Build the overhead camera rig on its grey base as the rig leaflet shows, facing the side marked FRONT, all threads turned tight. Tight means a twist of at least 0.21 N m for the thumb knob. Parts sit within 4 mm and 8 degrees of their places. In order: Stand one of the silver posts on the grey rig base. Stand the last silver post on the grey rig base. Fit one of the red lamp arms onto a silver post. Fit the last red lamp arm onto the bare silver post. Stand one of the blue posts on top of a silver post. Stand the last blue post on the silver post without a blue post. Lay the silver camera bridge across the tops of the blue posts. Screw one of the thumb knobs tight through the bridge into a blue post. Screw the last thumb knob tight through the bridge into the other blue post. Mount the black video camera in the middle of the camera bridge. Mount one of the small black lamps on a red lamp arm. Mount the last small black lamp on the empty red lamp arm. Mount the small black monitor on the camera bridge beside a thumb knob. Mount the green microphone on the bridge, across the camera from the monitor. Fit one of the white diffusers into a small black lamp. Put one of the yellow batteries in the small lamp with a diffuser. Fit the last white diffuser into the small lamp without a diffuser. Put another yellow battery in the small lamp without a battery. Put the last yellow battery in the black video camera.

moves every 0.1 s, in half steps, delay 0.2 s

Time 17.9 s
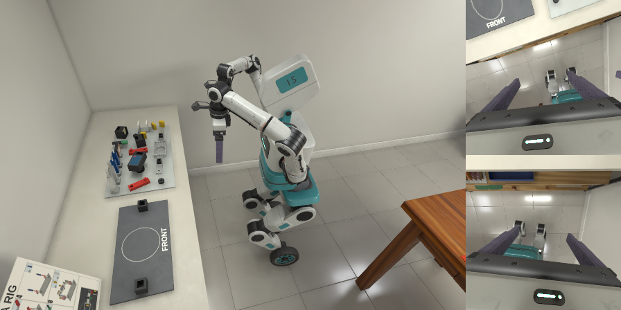C542 R499686525500600500489500599128e534634589 L497669442500600500489500599128e559629411

hold
R500498500 L500496500
R500490500e500490500 L500490500e500490500
R500478500e500476500 L500480500e500476498
R500468500e500466500 L500468500e500466498
R500460500e500462500 L500460500e500462500
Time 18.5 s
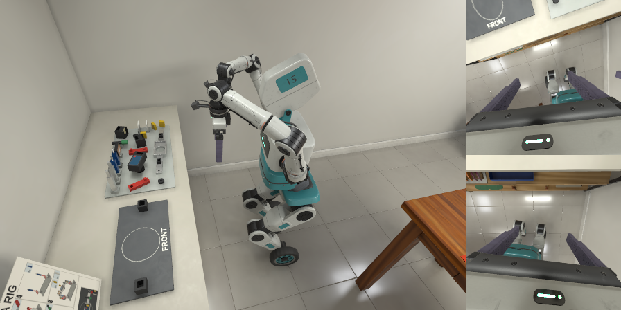C542 R499684525500600500489500599128e534633589 L497667442500600500489500599128e559628411

R500452500e500460498 L500452500e498460504
R500452500e500460498 L500452500e498460504
R500458500e500460500 L500458500e500460502
R500462500e500460500 L500462500e500460500
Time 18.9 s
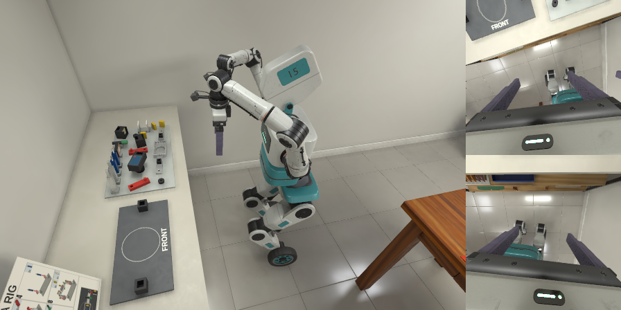C542 R499674525500600500489500599128e534625589 L497657442500600500489500599128e559619411

R500460500e500460500 L500460500e500460500
R500458500e500460500 L500460500e500460500
R500458500e500460500 L500458500e500460500
R500462500e500460500 L500460500e500460500
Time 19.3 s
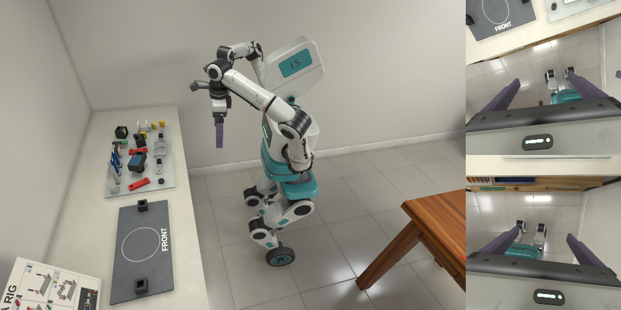C542 R499665525500600500489500599128e534616589 L497648442500600500489500599128e559611412

R500462500e500460500 L500462500e500460500
R500462500e500460500 L500464500e500460498
R500462500e500460500 L500462500e500460498
R500462500e500460500 L500460500e500460500
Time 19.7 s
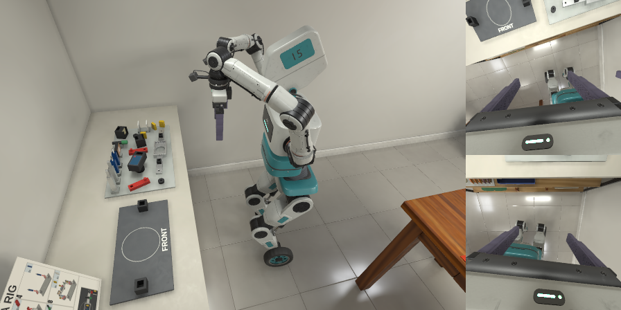C542 R499656525500600500489500599128e534607589 L497639442500600500489500599128e559602412

R500460500e500460500 L500460500e500460500
R500460500e500460500 L500460500e500460500
R500460500e500460500 L500460500e500460500
R500460500e500460500 L500460500e500460500
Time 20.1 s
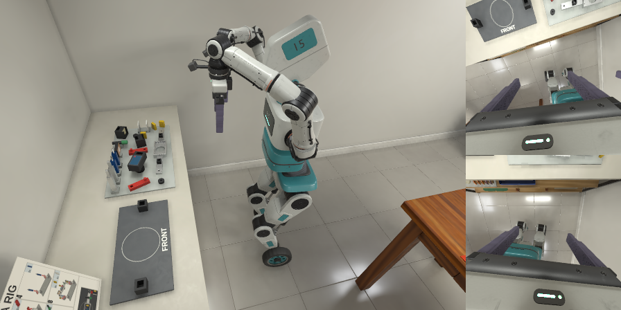C542 R499647525500600500489500599128e534598589 L497631442500600500489500599128e559593411

R500460500e500460500 L500460500e500460500
R500464500e500460502 L500464500e500460498
R500470500e500462504 L500470500e502460496
R500480500e500472504 L500480500e502470496
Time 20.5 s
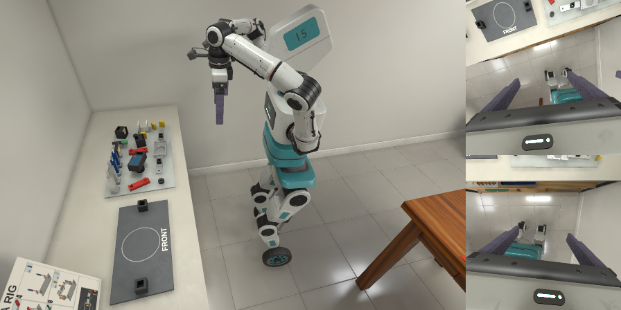C542 R499638525500600500489500599128e534589589 L497622442500600500489500599128e559584411

L500492500e500486498
R500498500
hold
hold
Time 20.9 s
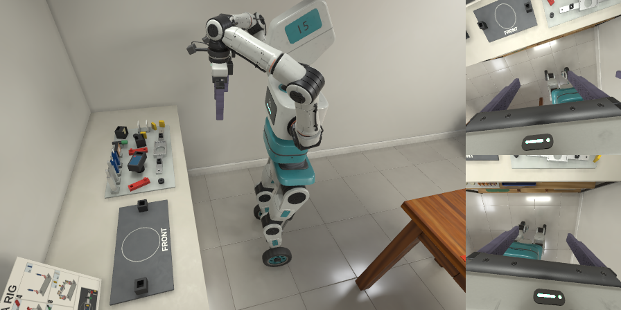C542 R499635525500600500489500599128e534583589 L497618442500600500489500599128e559577411

E499500
L500498500 E486503
E458510
E426517
E402523
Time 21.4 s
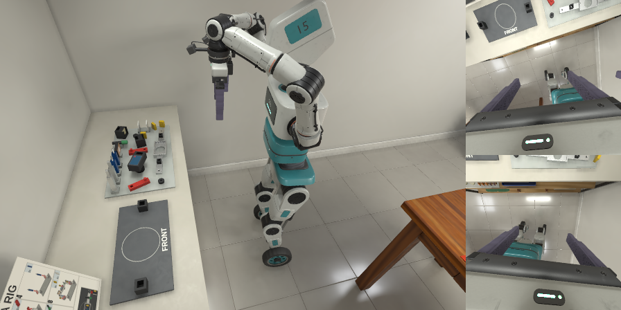C542 R499635525500600500489500599128e534583589 L497618442500600500489500599128e559577411

E396524
E410521
E441513
hold
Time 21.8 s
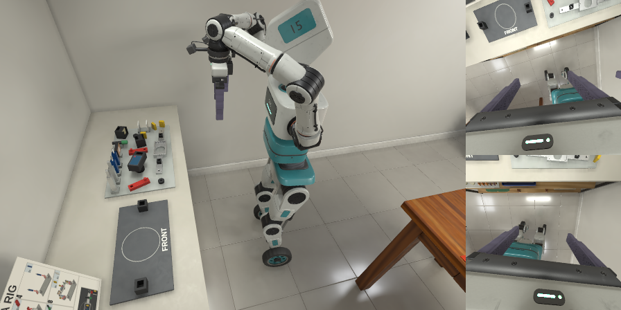C542 R499635525500600500489500599128e534583589 L497618442500600500489500599128e559577411

hold
hold
hold
hold
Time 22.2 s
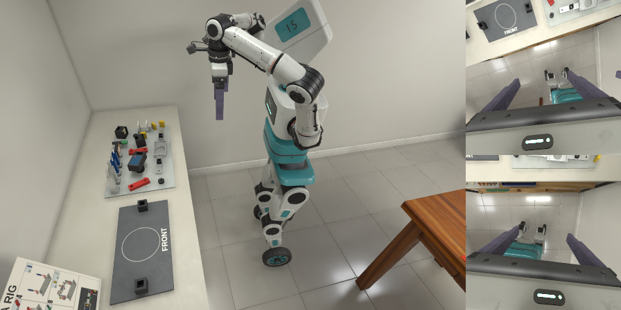C542 R499635525500600500489500599128e534583589 L497618442500600500489500599128e559577411

hold
R496510518500504500460 L507512484500496500500e505510476
R492524539500508500460 L517528468500492500500e510522451
R486538561500514500460 L525542450500486500500e512536427
R483550580500520500500 L530552438500482500500e512552411
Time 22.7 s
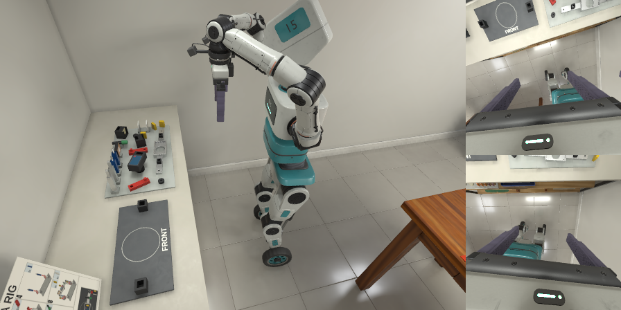C542 R499636527500600500492500600128e534584591 L498620440500600500487500599128e560578409

R481558593500524500460e502558581 L532556434500482500500e514564410
R478562601500524500460e503568580 L534556433500482500500e519568419
R478564604502524499460 L533556431499482498500e525566429
R479562603503524501460e513574568 L533556431499482498500e531562440
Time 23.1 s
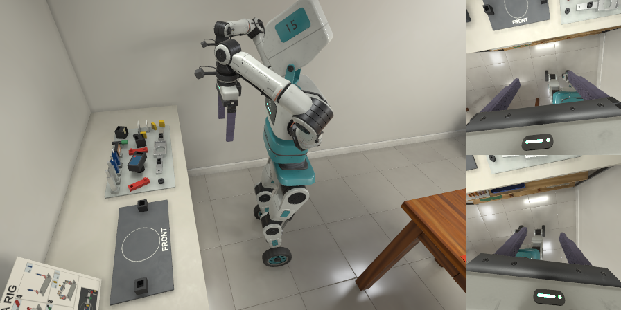C542 R495648546500600499507501600088e536593605 L504632426499600500474500597128e563589390

R479562603503524501472 L533556431499482498500e530570442
R478564604502524499500 L534556433499482498500
R477562602502524499500 L533556431500482500500
R478562604503524501500 L533556431500482500500e534580458
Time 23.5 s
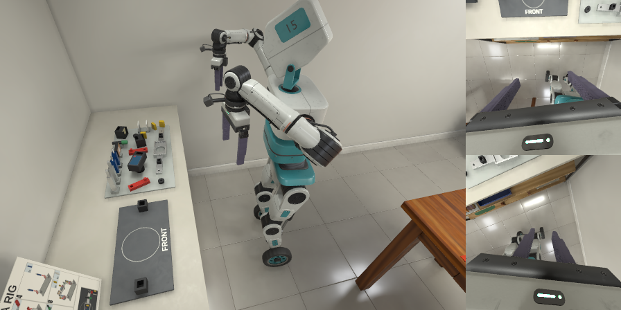C542 R490662569500600499526501597046e539609621 L512644411500600500461500592128e569605376

R478564604501524502500e527572536 L534556433499482498500e536576466
R477564602501524502500 L531552437499482498500e545560477
R476564605503524501500 L524540452499486498500e537538489
R478560604503524501500 L517526468499492498500e527522494
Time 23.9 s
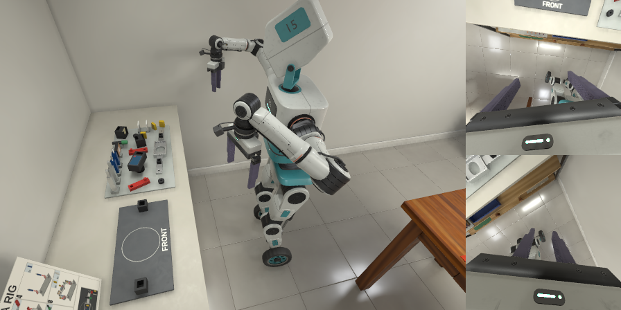C542 R485677591500600499543501590046e546625631 L519657396499600500448499586128e578622366

R478556597503522501500 L509512483e511508499
R480550584503520501500 Le504500500
R485536563503514501500 L500500500
R490524540503510501500
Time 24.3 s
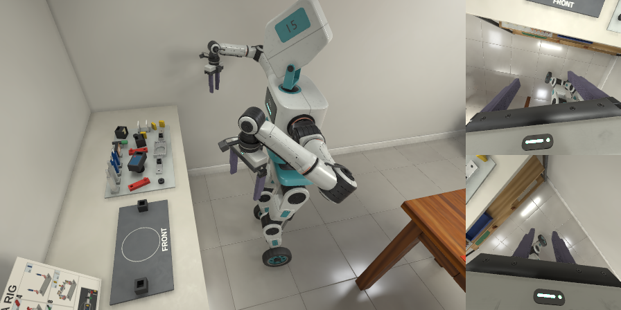C542 R481690613500600499558501581046e551636635 L522662390500600500444500583128e584629364

R495510519
hold
hold
hold
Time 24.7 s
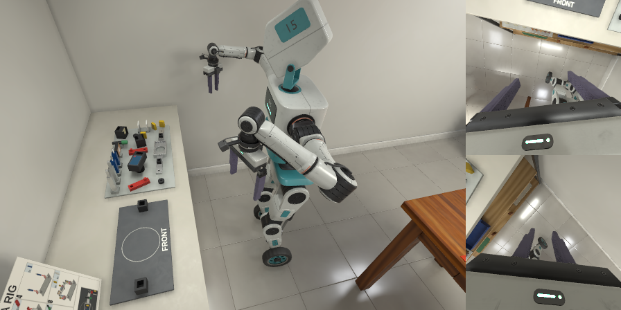C542 R479695621500600500563500577046e552638635 L522662390500600500444500583128e584628364

hold
hold
B503500505
B508500514
B513500525
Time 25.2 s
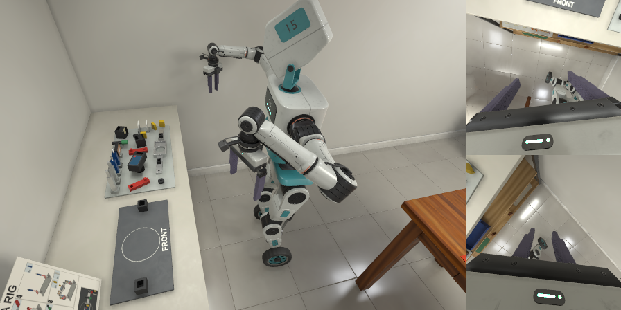C542 R479694620500600500563500578046e552638635 L522662390500600500444500583128e584628364

R496500497e498506501 B519501534
L501502497500498500500 B524501543
R497502499 B528501551
B531502559
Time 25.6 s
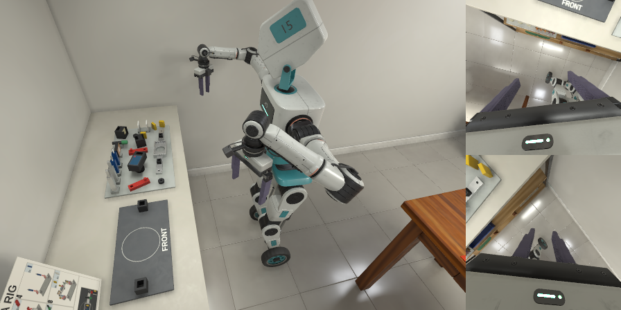C542 R462694609500600500556500583046e537638631 L526662384500600500437500577128e589628364

B535502565
B538502570
R499500498 B540503574
R500500498 B541503576
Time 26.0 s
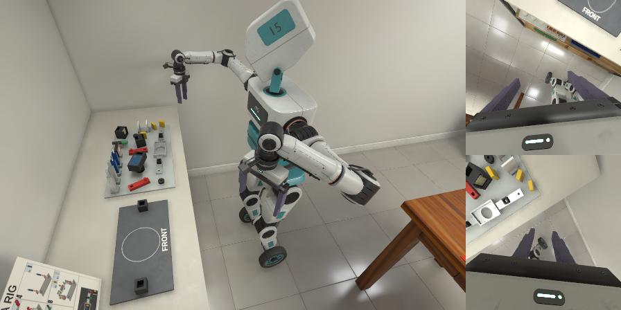C542 R430694580500600500540500592046e501638617 L535662371500600500423500564128e600629363

B542503578
B542503578
B542503577
B540503574
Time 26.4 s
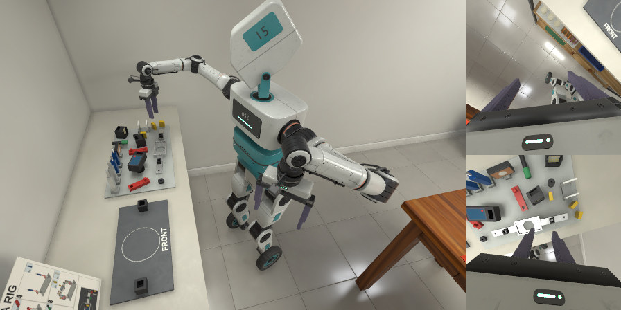C542 R397694536500600500517500599046e458638589 L549662357500600500410500543128e614629365

B538503570
B535502565
B531502558
B527501551
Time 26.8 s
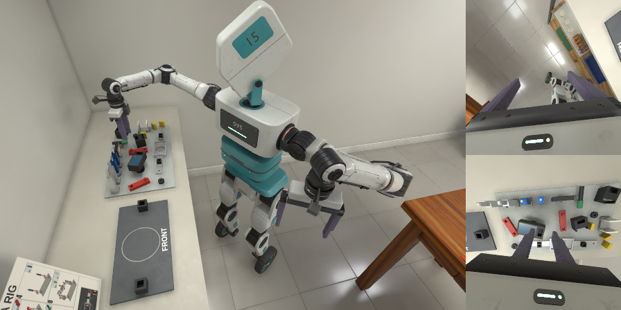C542 R377694488500600500494499600046e424638552 L565662348500600500402500522128e627629370

R501498503 B523501543
B519500535
R499500502 B514500525
L499498502 B508500515
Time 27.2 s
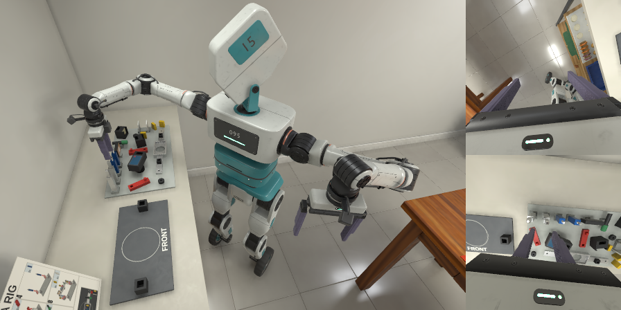C542 R370694454500600501479499598046e406638523 L577662344500600500400500507128e635629376

R500500504 L497498501
hold
hold
hold
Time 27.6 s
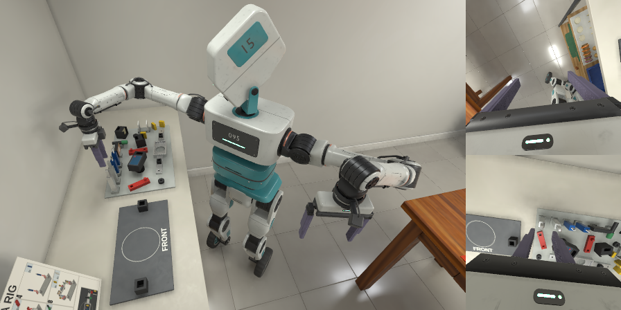C542 R369694446500600500475500597046e401638513 L580662343500600500400500503128e638628378

hold
hold
hold
R500512500
R500524500
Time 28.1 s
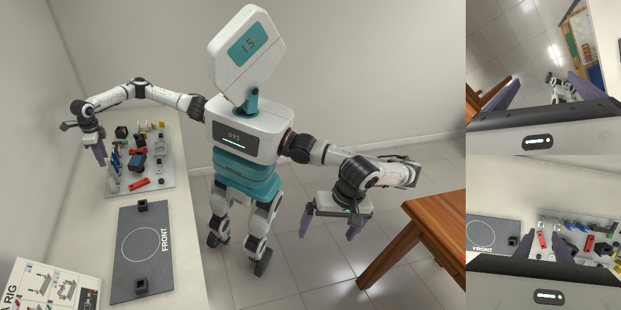C542 R369694446500600500476500597046e401639513 L580662343500600500400500504128e638628378

R500524500
R500516500
R500508500
R500504500
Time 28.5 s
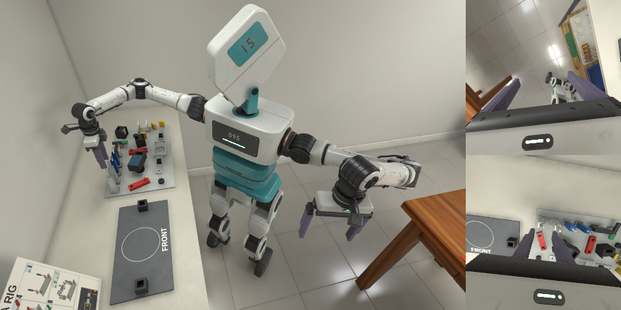C542 R369698446500600500476500597046e401639514 L580662343500600500400500504128e638628378

R500504500
hold
hold
hold
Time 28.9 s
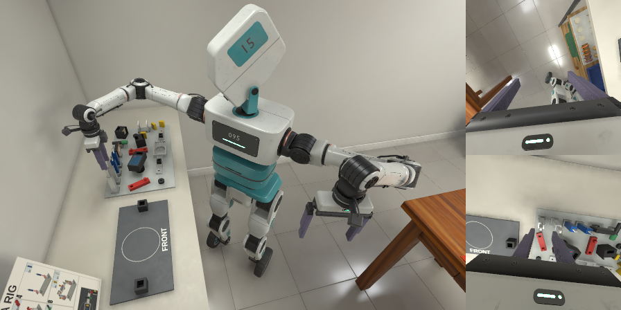C542 R369700446500600500476500597046e401640514 L580662343500600500400500504128e638628378

R499516493499498497500
R499536487
R499552488
R500560496
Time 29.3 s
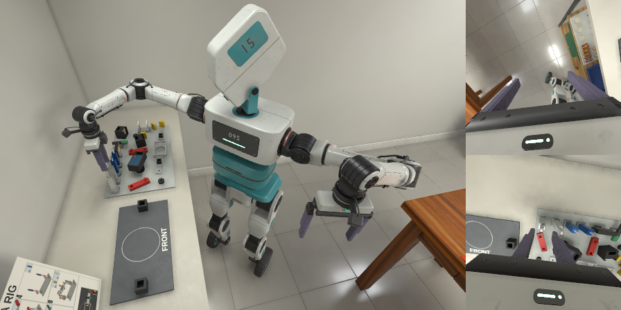C542 R369702445501600500475500597046e401640513 L580662343500600500400500504128e638628378

R500562500
R500562500
R500558500
R502552501e496514498
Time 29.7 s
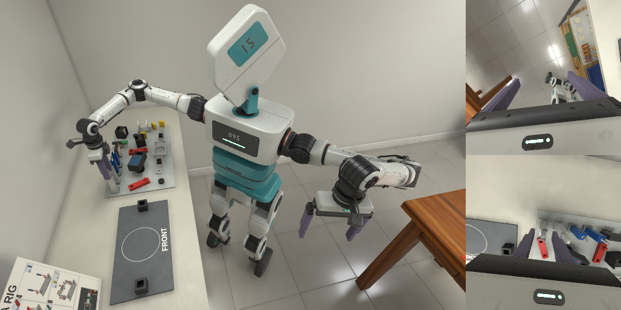C542 R369716444501600500475500597046e400641512 L580662343500600500400500504128e638628378

R500540500e496514498
R500530500e499508497
R500514500
R500504500
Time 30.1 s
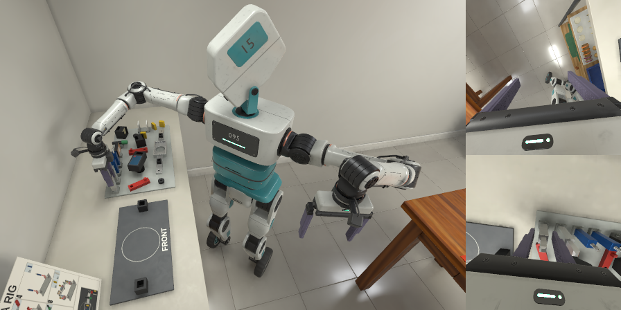C542 R369726444501600500475500597046e400643511 L580662343500600500400500504128e638628378

hold
R500500500500500500460
R500500500500500500460
R500500500500500500460
hold
R500500500500500500462
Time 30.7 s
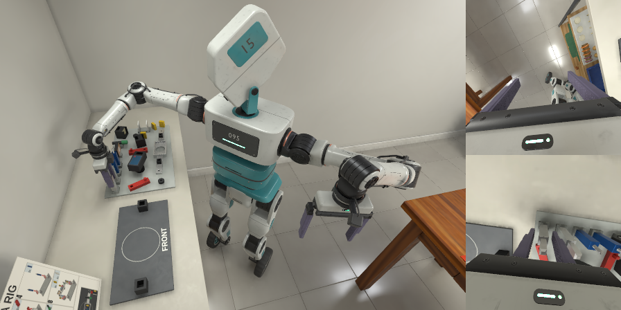C542 R369727444501600500475500597046e400643511 L580662343500600500400500504128e638628378

hold
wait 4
R500476500
R500450500
R500428500
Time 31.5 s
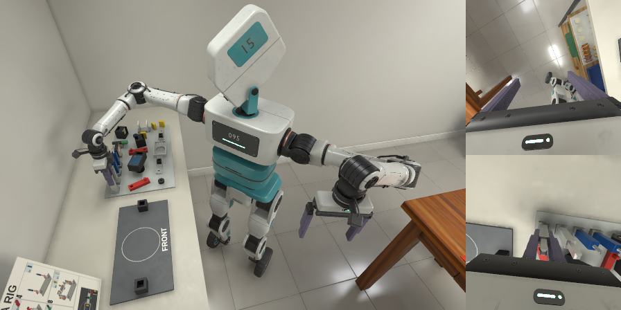C542 R369727444501600500475500597022e400643511 L580662343500600500400500504128e637628378

R500412500
R500404500
R501404498
R501404492
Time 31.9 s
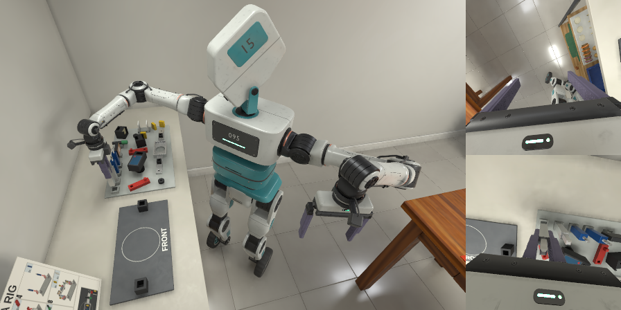C542 R369712444500600499475501597022e401642513 L580662343500600500400500504128e637628378

R506412481
R520438456502502501500
R532466429502506501500
R542498407500508500500e487462431
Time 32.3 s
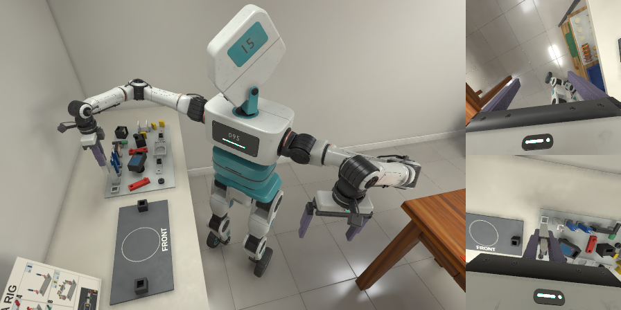C542 R370691442501600499475501597022e400639510 L580662343500600500400500504128e637628378

R549524392498508499500
R551532387498506499500
R551536387498506499500
R549534386498508499500
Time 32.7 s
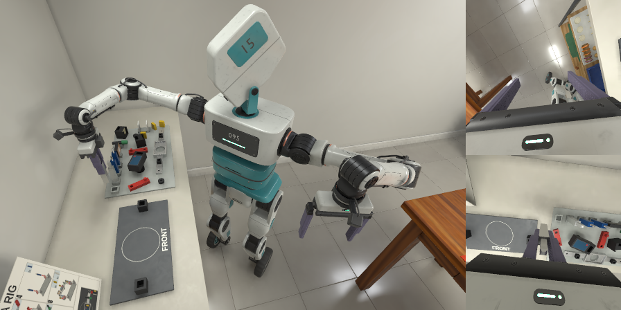C542 R379690423500600500480500598022e397631495 L580662343500600500400500504128e637628378

R549534386498508499500
R552534385497508501500
R551534387497508501500e526500393
R549534386497508501500e536506391
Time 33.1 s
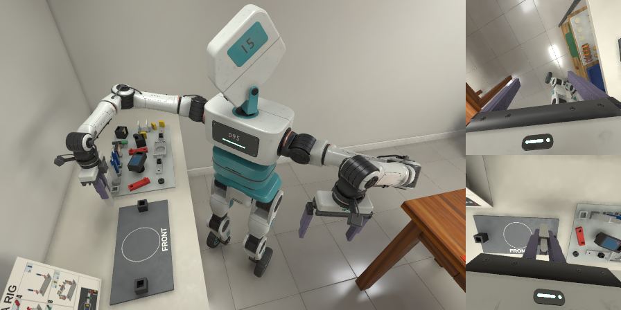C542 R390697398501600501485499599022e398629472 L580662343500600500400500504128e637628378

R548534388497508501500e544516393
R546534393497508501500e552522400
R541530404497506501500
R530522428497504501500
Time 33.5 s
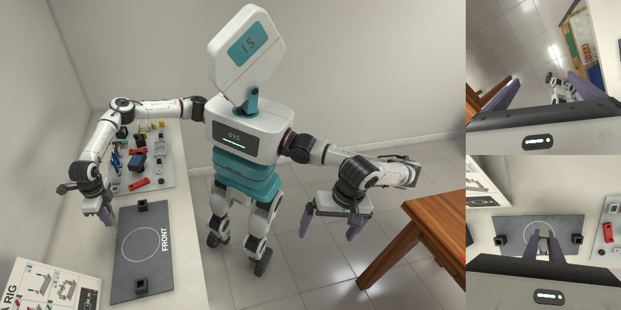C542 R401705373501600501491499600022e406631447 L580662343500600500400500504128e638628378

R519512454
R507506479
hold
hold
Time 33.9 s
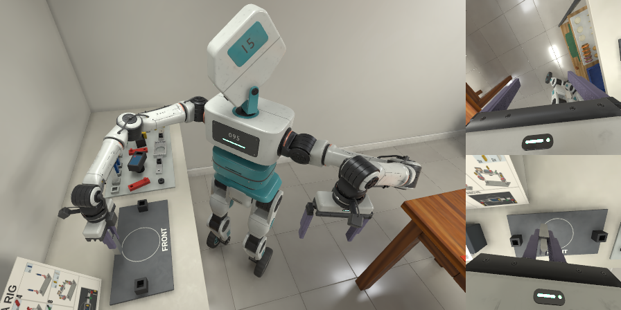C542 R409710357501600500495500600022e416635431 L580662343500600500400500504128e638628378

hold
hold
hold
B500500505
B500500519
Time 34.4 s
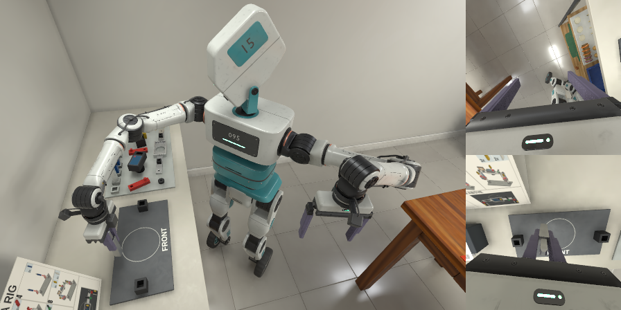C542 R409710356501600500495500600022e417636431 L580662343500600500400500504128e638628378

R501498498 L502500501 B500500537
R504498497 B500500550
B501500554
R503500499 L502500501 B501500549
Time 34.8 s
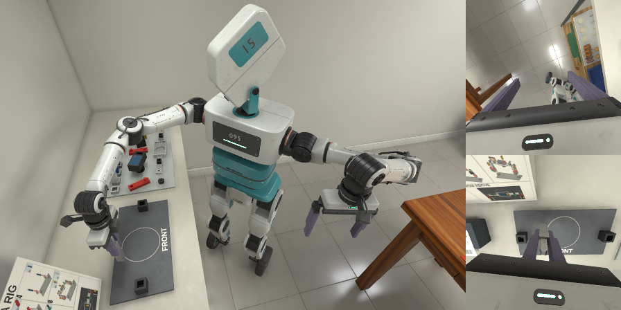C542 R415710349501600500489501599022e419636424 L587662346500600500400500498128e642628384

R498500499 B500500536
R497500501 B500500517
R495500504 L496498499
R496500502
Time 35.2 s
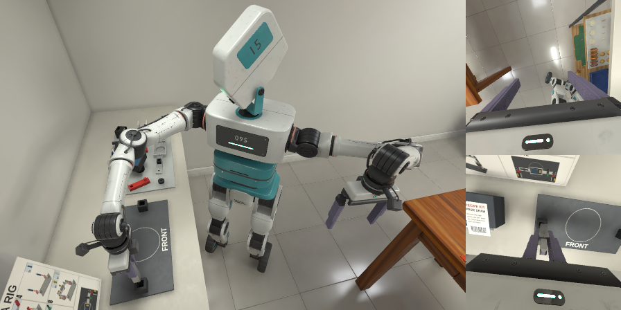C542 R434710333500600500474500597022e426636407 L604662356500600500401500483128e653629401

L498500499
hold
hold
hold
